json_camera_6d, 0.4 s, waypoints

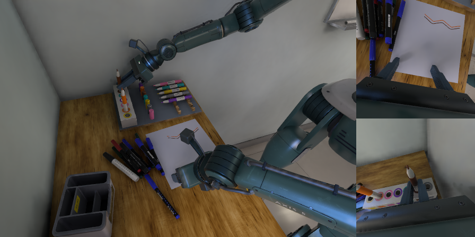R -209 -123 728, -81 56 17, -33 -67 66, 13. L 32 145 547, -25 29 92, 90 -28 33, 80. Base. Camera 501, 4 -71 -70
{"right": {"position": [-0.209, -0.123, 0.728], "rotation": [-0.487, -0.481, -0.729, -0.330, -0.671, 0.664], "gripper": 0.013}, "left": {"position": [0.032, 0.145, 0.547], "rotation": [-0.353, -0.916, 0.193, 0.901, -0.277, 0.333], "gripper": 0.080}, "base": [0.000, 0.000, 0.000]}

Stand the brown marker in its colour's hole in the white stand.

{"right": {"position": [-0.210, -0.122, 0.729], "rotation": [-0.488, -0.483, -0.727, -0.330, -0.669, 0.666], "gripper": 0.023}, "left": {"position": [0.033, 0.151, 0.551], "rotation": [-0.354, -0.913, 0.201, 0.901, -0.276, 0.335], "gripper": 0.080}, "base": [0.000, 0.000, 0.000]}
